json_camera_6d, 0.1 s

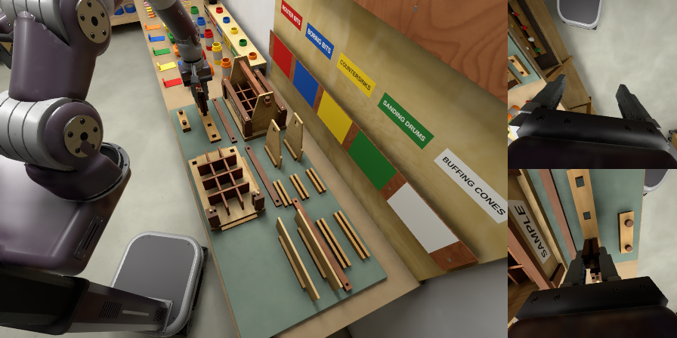R -190 -260 855, 0 55 84, -93 31 -21, 27. L -614 -286 645, 0 56 83, -99 -11 7, 94. Base. Camera 679, 0 -55 -83
{"right": {"position": [-0.190, -0.260, 0.855], "rotation": [0.373, 0.775, -0.510, -0.928, 0.310, -0.208], "gripper": 0.027}, "left": {"position": [-0.614, -0.286, 0.645], "rotation": [-0.131, 0.824, -0.551, -0.991, -0.109, 0.072], "gripper": 0.094}, "base": [0.000, 0.000, 0.000]}

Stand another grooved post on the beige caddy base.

{"right": {"position": [-0.182, -0.260, 0.829], "rotation": [0.257, 0.806, -0.532, -0.966, 0.213, -0.144], "gripper": 0.016}, "left": {"position": [-0.614, -0.286, 0.645], "rotation": [-0.131, 0.825, -0.549, -0.991, -0.109, 0.073], "gripper": 0.094}, "base": [0.000, 0.000, 0.000]}
